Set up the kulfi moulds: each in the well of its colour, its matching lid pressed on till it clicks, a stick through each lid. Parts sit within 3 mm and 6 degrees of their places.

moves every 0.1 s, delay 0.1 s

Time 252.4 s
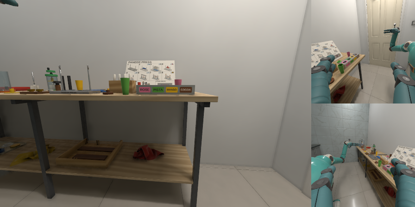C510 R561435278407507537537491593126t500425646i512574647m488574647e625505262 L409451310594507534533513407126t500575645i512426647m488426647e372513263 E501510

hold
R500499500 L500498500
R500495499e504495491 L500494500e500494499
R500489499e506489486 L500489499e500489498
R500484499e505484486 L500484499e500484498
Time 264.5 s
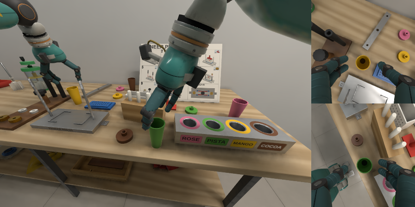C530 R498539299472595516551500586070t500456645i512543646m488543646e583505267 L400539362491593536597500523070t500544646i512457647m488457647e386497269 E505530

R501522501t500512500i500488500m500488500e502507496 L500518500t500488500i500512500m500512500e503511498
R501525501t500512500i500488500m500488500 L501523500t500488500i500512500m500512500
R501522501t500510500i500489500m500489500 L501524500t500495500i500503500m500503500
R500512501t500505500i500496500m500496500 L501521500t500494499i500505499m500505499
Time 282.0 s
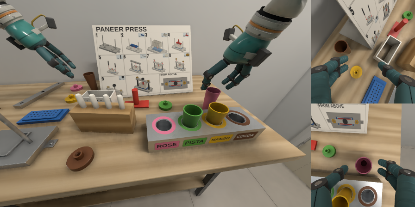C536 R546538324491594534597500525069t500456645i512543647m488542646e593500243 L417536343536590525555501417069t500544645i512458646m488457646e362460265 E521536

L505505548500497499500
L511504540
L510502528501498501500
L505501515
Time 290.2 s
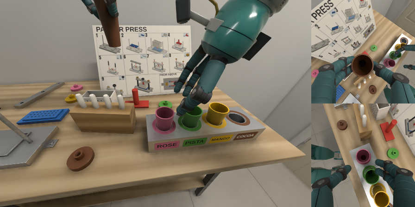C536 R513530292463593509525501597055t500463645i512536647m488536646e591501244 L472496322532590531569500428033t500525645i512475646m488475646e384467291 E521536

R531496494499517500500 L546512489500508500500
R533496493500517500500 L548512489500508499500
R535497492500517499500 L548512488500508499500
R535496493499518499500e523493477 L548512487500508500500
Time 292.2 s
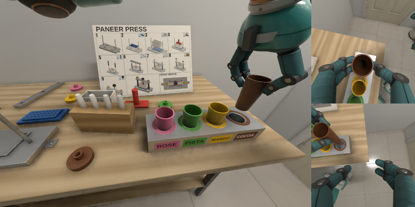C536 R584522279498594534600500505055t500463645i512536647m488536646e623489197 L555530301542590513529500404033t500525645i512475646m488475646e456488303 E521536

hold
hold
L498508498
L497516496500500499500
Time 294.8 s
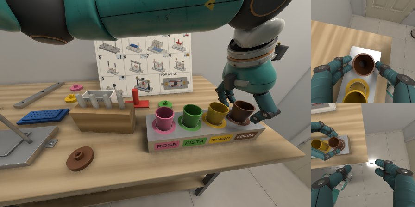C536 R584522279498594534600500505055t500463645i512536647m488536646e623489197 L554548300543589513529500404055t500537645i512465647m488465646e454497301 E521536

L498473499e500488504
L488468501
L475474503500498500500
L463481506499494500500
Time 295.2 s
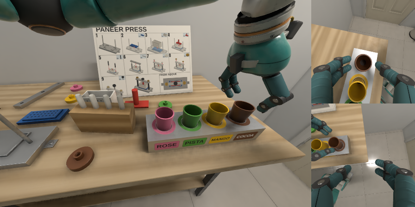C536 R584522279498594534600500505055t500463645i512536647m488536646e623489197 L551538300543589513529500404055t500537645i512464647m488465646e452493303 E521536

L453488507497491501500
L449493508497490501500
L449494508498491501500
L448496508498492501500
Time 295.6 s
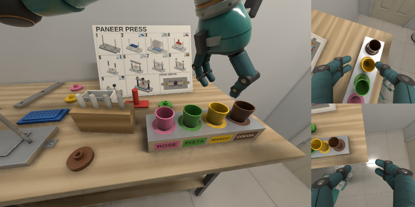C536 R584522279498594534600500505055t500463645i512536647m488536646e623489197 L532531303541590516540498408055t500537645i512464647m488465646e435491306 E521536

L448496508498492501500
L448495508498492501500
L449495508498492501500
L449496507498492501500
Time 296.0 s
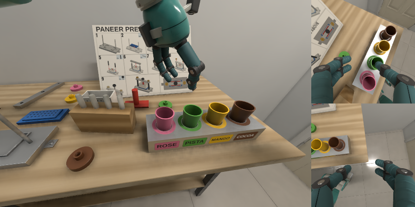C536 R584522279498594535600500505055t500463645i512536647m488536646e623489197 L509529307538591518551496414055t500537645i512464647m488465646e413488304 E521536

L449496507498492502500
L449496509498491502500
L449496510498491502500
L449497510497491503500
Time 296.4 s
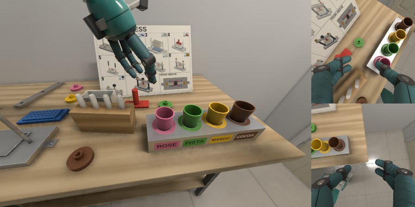C536 R584522279498594535600500505055t500463645i512536647m488536646e623489197 L486527310534592520562494422055t500537645i512464647m488465646e392482296 E521536

L449498511497491503500
L449499512497491503500
L450500514496490504500
L451501516495489505500
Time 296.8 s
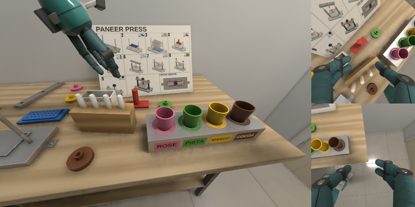C536 R584522279498594535600500505055t500463645i512536647m488536646e623489197 L463526315527594521573494432055t500537645i512464647m488465646e375471283 E521536

L451503517495490505500
L452505520496491504500
L453507522496492504500
L454509524496493504500
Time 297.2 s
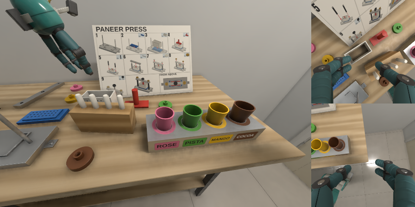C536 R584522279498594535600500505055t500463645i512536647m488536646e623489197 L441528323518597517583494444055t500537645i512464647m488465646e368462273 E521536

L456512526495493504500
L460515529495493503500
L464518532496493503500
L467521535496493504500
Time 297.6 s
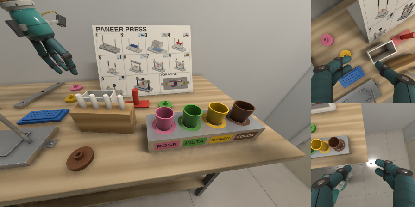C536 R584522279498594535600500505055t500463645i512536647m488536646e623489197 L422533334512599512588495454055t500537645i512464647m488465646e367462272 E521536

L470523537495493504500
L472524538495493504500
L473524538496493504500
L474524537497493504500
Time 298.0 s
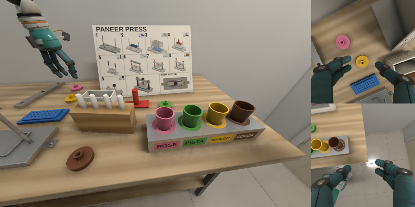C536 R584522279499594534600500505055t500463645i512536647m488536646e623489197 L408543350506600505593496464055t500537645i512464647m488465646e373474281 E521536

L476522534497493504500
L482517525498495503500
L489511517500497502500
L494505509501498501500
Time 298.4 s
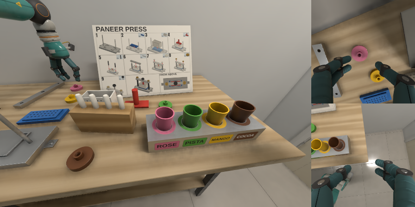C536 R584522279499594534600500505055t500463645i512536647m488536646e623489197 L398552364501600500596499473055t500537645i512464647m488465646e385483291 E521536

hold
hold
hold
L501504500t500496500i500504500m500504500
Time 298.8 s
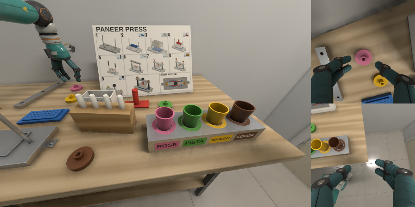C536 R584522279499594535600500505055t500463645i512536647m488536646e623489197 L396554366501600500597500474055t500537645i512464647m488465646e388484293 E521536

L502508500500500501500t500488500i500512500m500512500
L503510499499500501500i500512500
L502510499t500488500i500512500m500512500
L501509500t500488500i500512500m500511500
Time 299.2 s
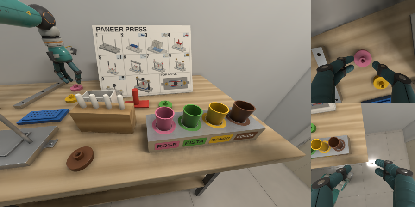C536 R584522279498594534600500505055t500463645i512536647m488536646e623489197 L397556366500600500597500474038t500528645i512473647m488473646e389485293 E521536

L500508500t500489500i500512500m500511500
L500508500t500495500i500505500m500505500
L500507500t500495498i500504498m500504499
L500504500t500497500i500504500m500503500
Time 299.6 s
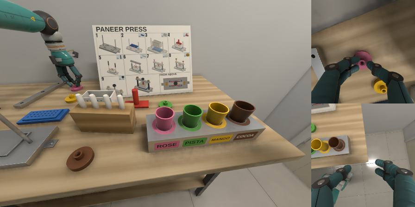C536 R584522279498594534600500505055t500463645i512536647m488536646e623489197 L397560366500600500597500474014t500516645i512485647m488484646e390487293 E521536

Lt500496500m500504500
Lt500502501
L500501500t500497499i500502499m500502499
L500502500t500490495i500507496m500507497
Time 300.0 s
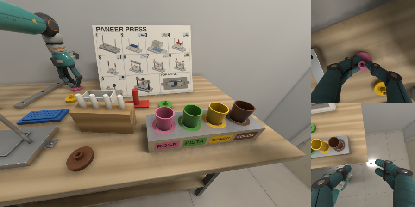C536 R584522279499594535600500505055t500463645i512536647m488536646e623489197 L397561366500600500597500474010t500514645i512487647m488487647e390487293 E521536

L500503500t500483492i500510495m500510495
Lt500485493
R500500500 Li500509497m500511496
L499502500
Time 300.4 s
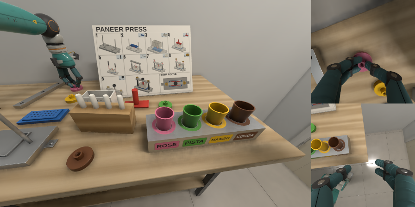C536 R584522279498594534600500505055t500463645i512536647m488536646e623489197 L397562366500600500597500474006t500512644i512490645m488488645e390488293 E521536

hold
Lt500486494
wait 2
L499498500
L500492499
L501480498
L503469496
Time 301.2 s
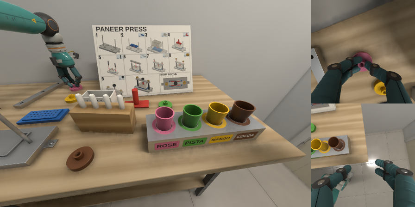C536 R584522279498594534600500505055t500463645i512536647m488536646e623489197 L397560366499600500597500474006t500511644i512490646m488487646e389487293 E521536

L508464488500501500500
L514463480500503500500
L519467470500507500500
L523472463500509500500
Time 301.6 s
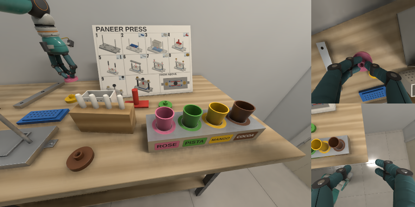C536 R584522279499594535600500505055t500463645i512536647m488536646e623489197 L400545361499600500596501472006t500511644i512490646m488487646e382478289 E521536

L527477459499509500500
L531480458499509499500
L535484461499509499500t500487494i500509496m500513495
L539487464499508500500
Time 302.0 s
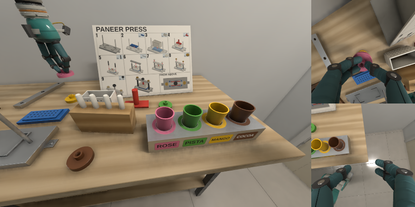C536 R584522279498594534600500505055t500463645i512536647m488536646e623489197 L412535343499600500591501459006t500511644i512490646m488487646e372469280 E521536

L542490466499508500500
L543491468499509499500
L545492469499511499500
L547494471500512500500e514506516
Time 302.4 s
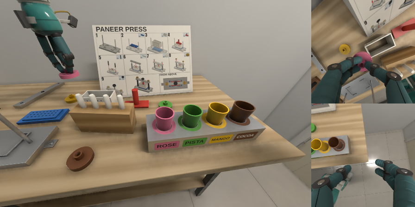C536 R584522279498594534600500505055t500463645i512536647m488536646e623489197 L430529328499600500585501448006t500511644i512490646m488487646e372467280 E521536

L547495473500511500500
L548496473499511500500
L549497474499510499500
L549498475499510499500
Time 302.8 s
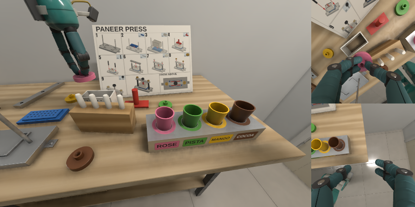C536 R584522279499594534600500505055t500463645i512536647m488536646e623488197 L450527315499600500575501433006t500511644i512490646m488487646e381472289 E521536

L549497476500510500500
L549497475500510500500
L549498475499509499500
L549499475499510499500e548497519
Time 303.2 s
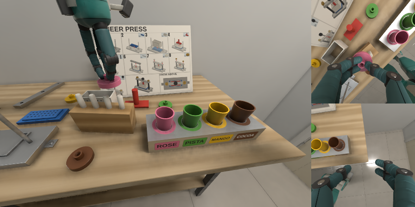C536 R584522279499594534600500505055t500463645i512536647m488536646e623488197 L472525304499600500564501423006t500511644i512490646m488487646e399478300 E521536

L548501476500511500500e550494516
L546505478500511500500e549502511
L534512483
L520515490500502499500
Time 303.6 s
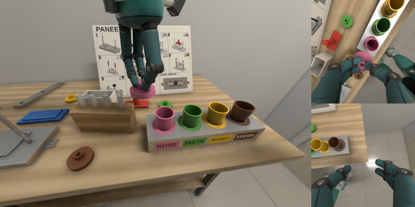C536 R584522279499594534600500505055t500463645i512536647m488536646e623489197 L493526293499600500550501414006t500511644i512490646m488487646e421478307 E521536

L508510495
L502504498
hold
hold
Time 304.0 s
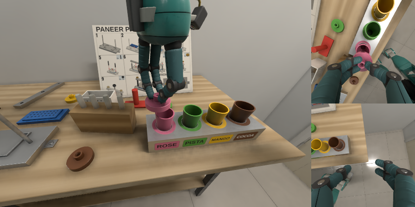C536 R584522279499594534600500505055t500463645i512536647m488536646e623489197 L499530290500600500549500413006t500511644i512490646m488487646e427481307 E521536

L506506504501500501500
L512513506502500502500
L511515504
L507513503501500500500
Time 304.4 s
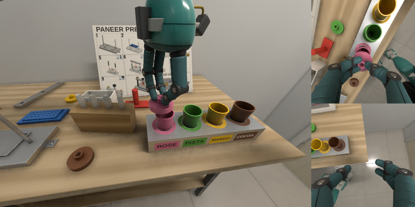C536 R584522279499594534600500505055t500463645i512536647m488536646e623489197 L501533292498600501549502413006t500511644i512490646m488487646e430483307 E521536

L502511501501500500500
L500511500
L500510500
L500509500
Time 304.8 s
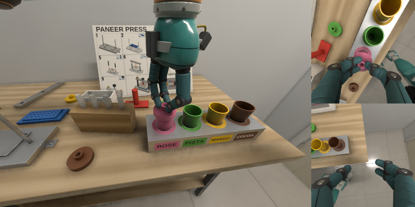C536 R584522279499594534600500505055t500463645i512536647m488536646e623489197 L503539292498600503549503413006t500511644i512490646m488487646e431485307 E521536

L500508500
L500511500
L500511500
hold
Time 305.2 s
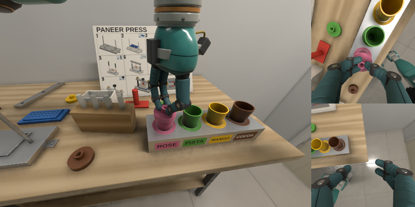C536 R584523279499594535600500505055t500463645i512536647m488536646e623489197 L503540293498600503549504413006t500511644i512490646m488487646e431486307 E521536

L499510501
hold
L499509501t500490496i500507497m500509497
L499504501t500497499i500503499m500503499
L499498500t500501500i500499500m500499500
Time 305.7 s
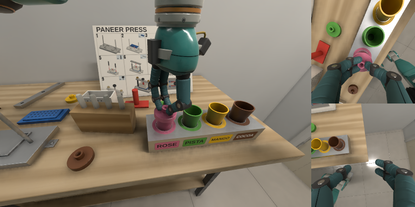C536 R584523279498594534600500505055t500463645i512536647m488536646e623489197 L503540293498600503548503413006t500511643i512490646m488487645e432486307 E521536

L499497500t500502500i500498500m500498500
Lt500503500i500497500m500497500
Lt500504500i500496500m500496500
Lt500506500i500492500m500494500
